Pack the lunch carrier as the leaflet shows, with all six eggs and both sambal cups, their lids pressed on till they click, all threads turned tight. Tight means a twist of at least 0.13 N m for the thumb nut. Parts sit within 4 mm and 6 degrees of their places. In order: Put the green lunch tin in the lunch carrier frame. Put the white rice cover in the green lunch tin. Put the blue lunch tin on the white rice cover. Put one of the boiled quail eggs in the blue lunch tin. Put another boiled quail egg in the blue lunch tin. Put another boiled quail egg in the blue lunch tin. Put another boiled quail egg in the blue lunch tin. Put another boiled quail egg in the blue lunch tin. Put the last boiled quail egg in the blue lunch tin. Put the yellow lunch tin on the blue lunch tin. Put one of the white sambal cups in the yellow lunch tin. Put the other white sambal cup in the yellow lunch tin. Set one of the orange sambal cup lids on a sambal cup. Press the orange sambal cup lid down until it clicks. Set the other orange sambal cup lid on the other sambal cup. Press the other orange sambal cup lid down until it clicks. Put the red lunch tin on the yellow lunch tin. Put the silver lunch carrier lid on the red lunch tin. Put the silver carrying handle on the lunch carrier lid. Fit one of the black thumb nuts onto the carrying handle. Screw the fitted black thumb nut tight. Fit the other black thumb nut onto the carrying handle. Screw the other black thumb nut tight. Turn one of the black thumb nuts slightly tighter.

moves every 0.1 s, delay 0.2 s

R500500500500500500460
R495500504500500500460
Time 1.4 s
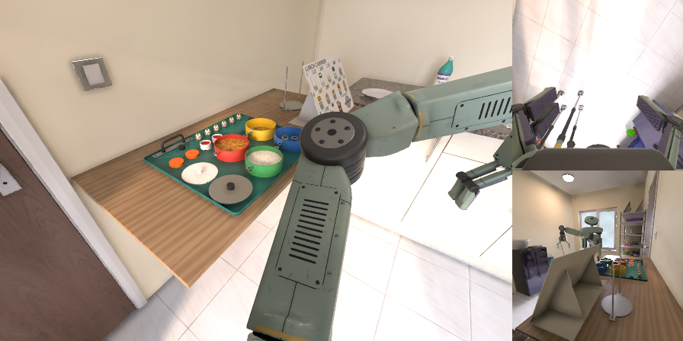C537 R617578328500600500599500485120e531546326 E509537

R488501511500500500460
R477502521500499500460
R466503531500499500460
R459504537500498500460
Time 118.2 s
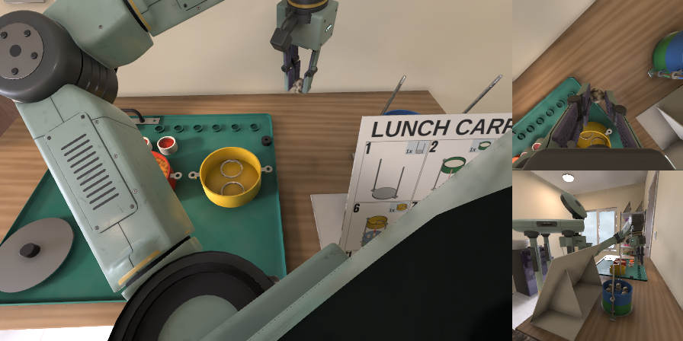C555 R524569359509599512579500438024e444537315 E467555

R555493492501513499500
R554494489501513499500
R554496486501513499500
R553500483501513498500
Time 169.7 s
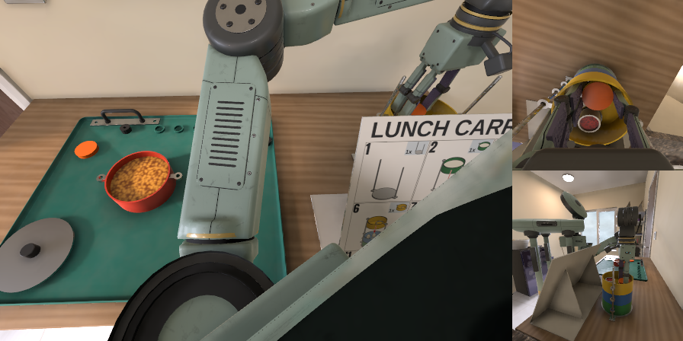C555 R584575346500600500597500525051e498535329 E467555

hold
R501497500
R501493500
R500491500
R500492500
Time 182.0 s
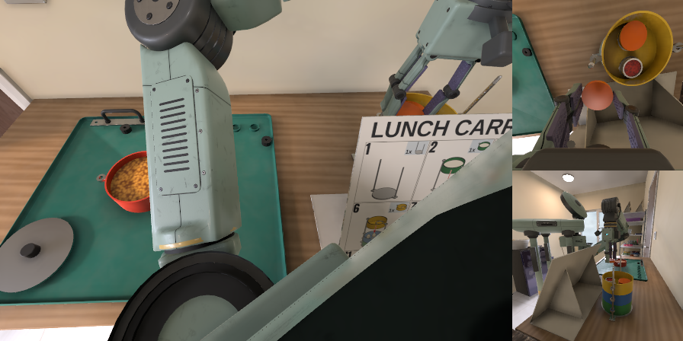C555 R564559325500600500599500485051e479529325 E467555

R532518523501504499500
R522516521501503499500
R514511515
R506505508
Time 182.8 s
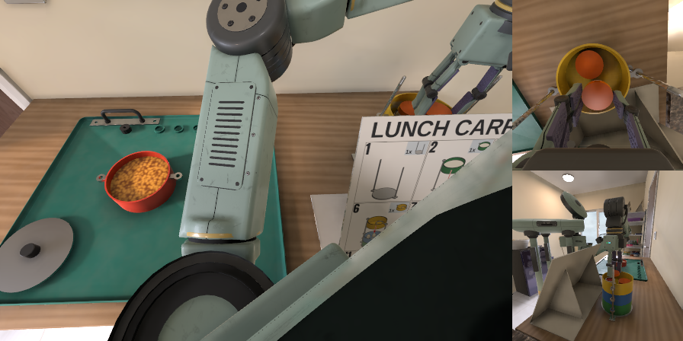C555 R585566334500600500597500477051e500534328 E467555

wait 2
R498501494501500500500
R496502489
R497508490
R498514495
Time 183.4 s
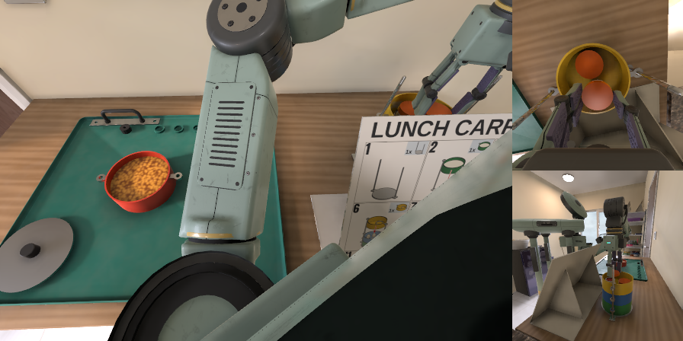C555 R585566333500600500597500476051e499534328 E467555

R499516498500500500500
R500512499
R500506500
R500502500
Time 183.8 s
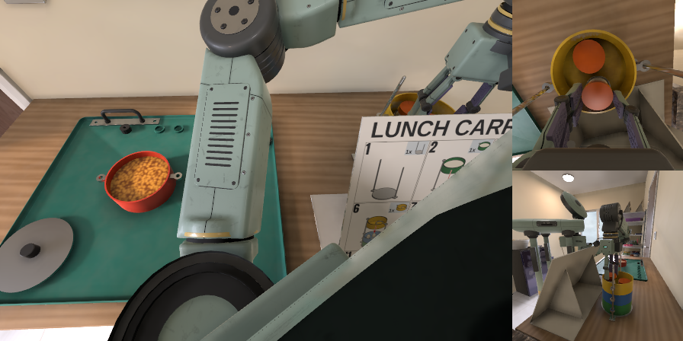C555 R584570331500600501597500476051e497536329 E467555

hold
hold
R500501500
R500504500
R500505500
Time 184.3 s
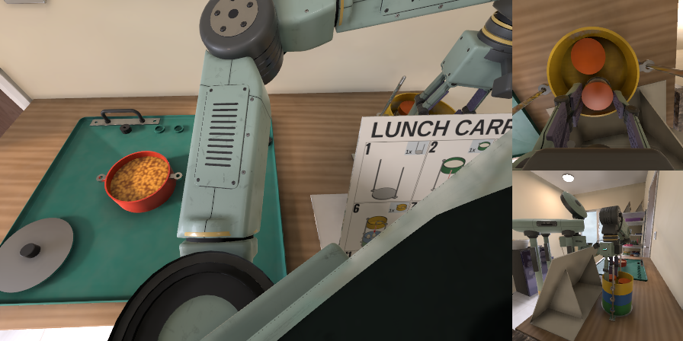C555 R584573330500600501597500476051e497536330 E467555

R501505500
R500499500
hold
hold
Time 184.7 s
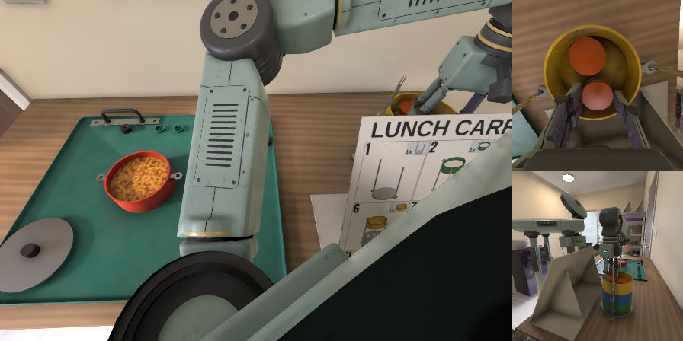C555 R584575330500600501597500477051e497537330 E467555

hold
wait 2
R500498500
R500497500
hold
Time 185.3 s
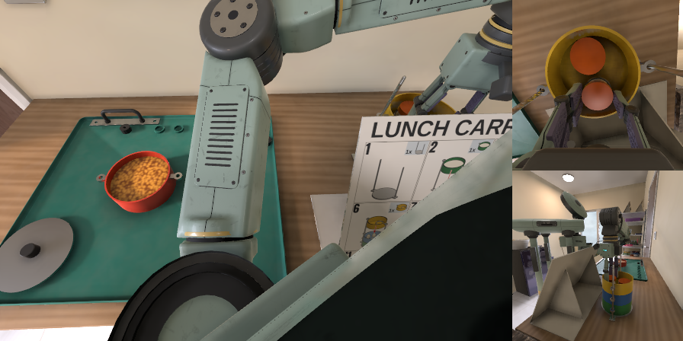C555 R584574330500600501597500476051e497537330 E467555

hold
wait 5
R500501500
R500503500
R501505500499500500500
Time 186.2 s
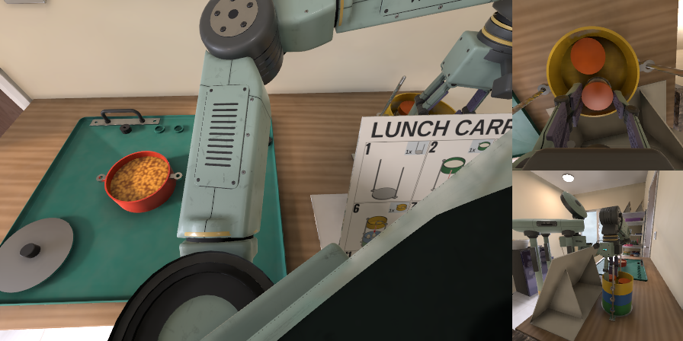C555 R584573330500600501597500476051e497536330 E467555

R501506500
hold
hold
hold
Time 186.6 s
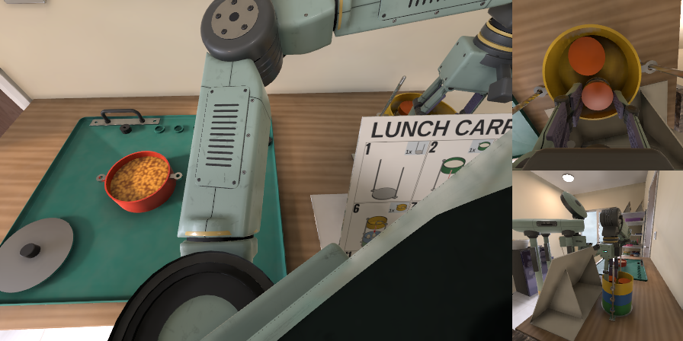C555 R584575330500600500597500476051e497537330 E467555

R500500500
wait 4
R500500500500500500505
hold
hold
hold
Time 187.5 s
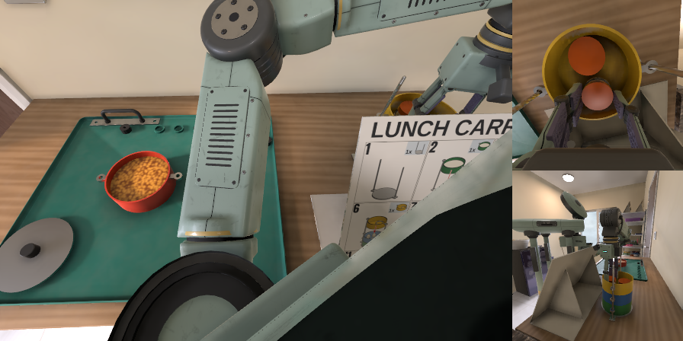C555 R584575330500600500597500476051e497537330 E467555

R500499500
R500495500
R500492500
R500491500
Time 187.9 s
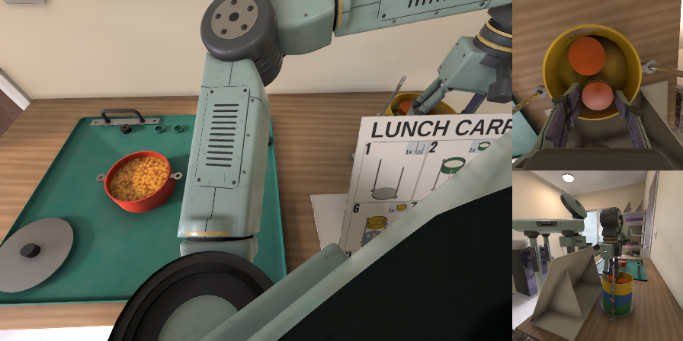C555 R584575330500600500597500476056e497537330 E467555

R500493500
hold
hold
R499500500500500500460
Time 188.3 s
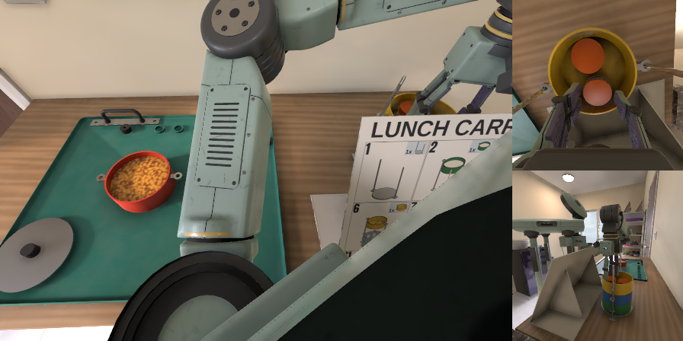C555 R584571330500600500597500476056e498536330 E467555

hold
R500500500
hold
hold
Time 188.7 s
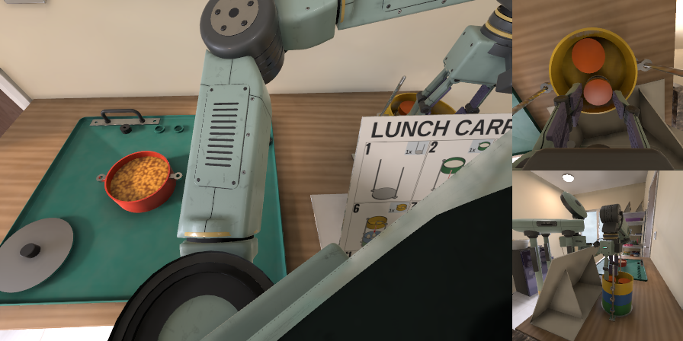C555 R584571330500600500597500476048e497536330 E467555

hold
hold
hold
R500501500
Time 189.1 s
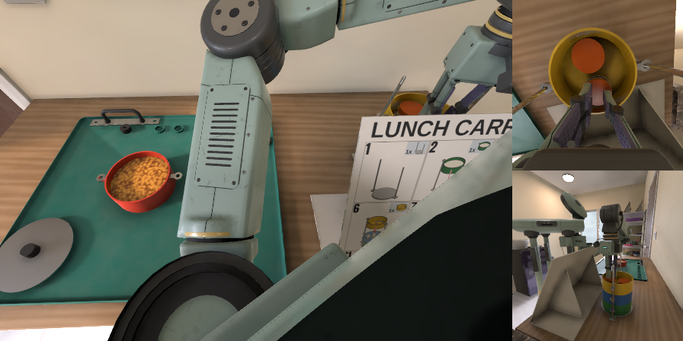C555 R584571330500600500597500476016e498536330 E467555

R500504500
R500508500
R500510500
R500510500
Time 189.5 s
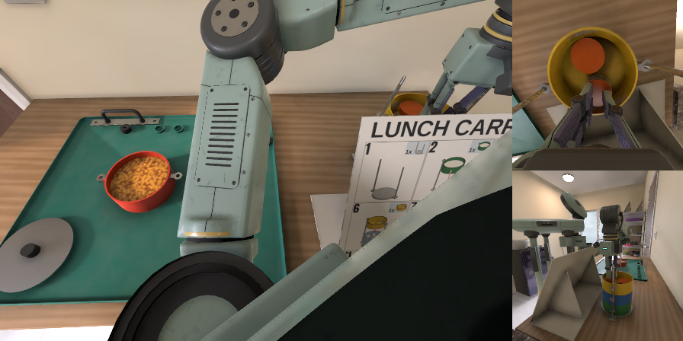C555 R584572330500600500597500476016e497536330 E467555

R500510500
hold
hold
R500500501
R500490500
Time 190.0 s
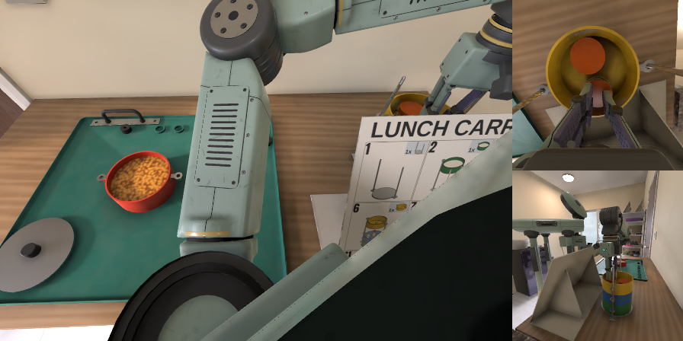C555 R584573330500600501597500477016e497537330 E467555

R497479499500499500500
R492473496500496499500
R480474492500490499500
R468476488500485500506
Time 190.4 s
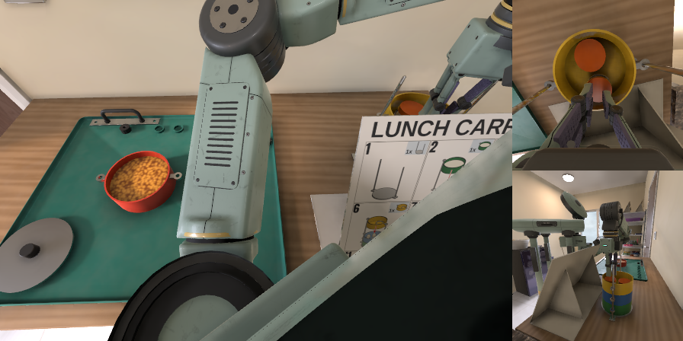C555 R583567330500600500597500478016e497535329 E467555

R461478485500482501500
R459481484500481501500
R458486485499480500500
R458489486499480500500e464502495
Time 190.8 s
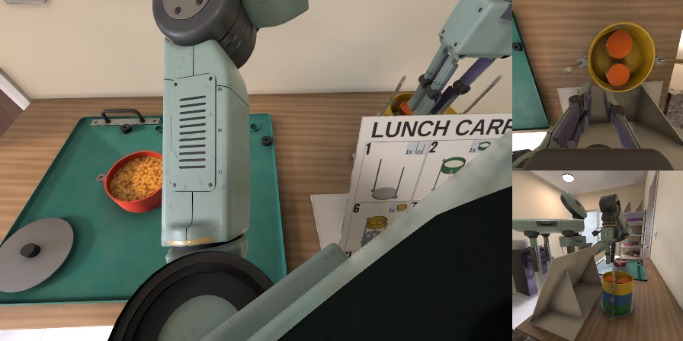C555 R570558325500600501600500499022e487529326 E467555

R458493490499480500500e465506496
R459497493499481501500e463503491
R458499495499481501500
R457502496500481501500
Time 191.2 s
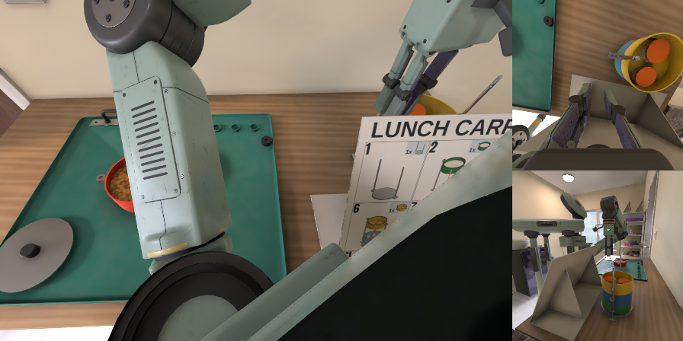C555 R552554320501600501596499528022e471528322 E467555

R457504499500480501500
R458506500499481500500
R458508501499481500500
R456509501499480501500
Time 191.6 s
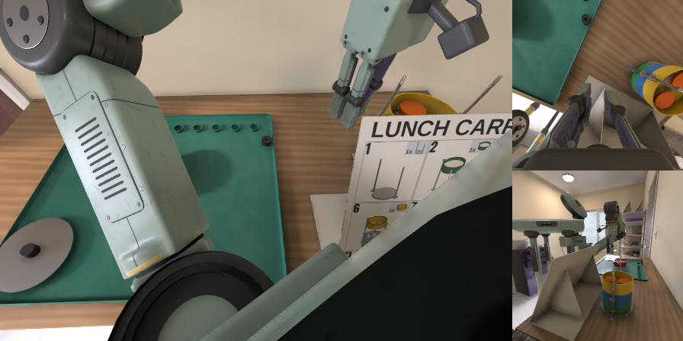C555 R535555319500600501585499553022e453528315 E467555

R458509502499481501500e462504470
R457510503500481500500e462505466
R457511504500481500500e465508467
R456513504500480501500e467513469
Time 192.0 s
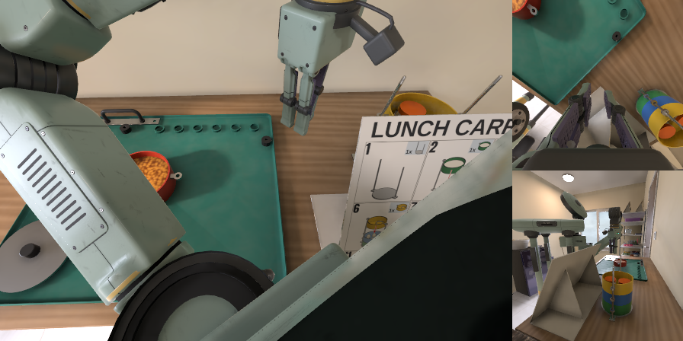C555 R516558319500600500566499575022e436532305 E467555

R456514505500480501500e471514469
R457514505500481501500
R457513505500481500500e476512466
R457514505500481500500e478508461
